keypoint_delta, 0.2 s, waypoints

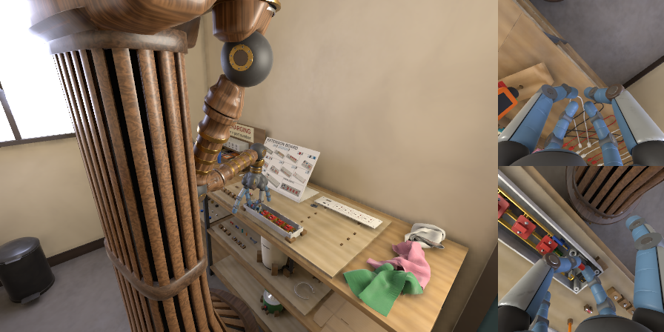R 20 623 1017, -8 100 -6, -64 0 77, 9, tips 0 -14 178, 115 0 177, 0 15 178, -116 0 177. L -439 548 1493, 0 100 0, -76 0 -66, 24, tips 0 22 179, 21 0 179, 0 -21 179, -22 0 179. Camera 677, 0 37 93, 100 0 0

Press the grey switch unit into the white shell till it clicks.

R500497500495499506507499492t500511494i500500500m500483490r500500500 L500500500497499498503499504t500500500i500500500m500500500r500500500
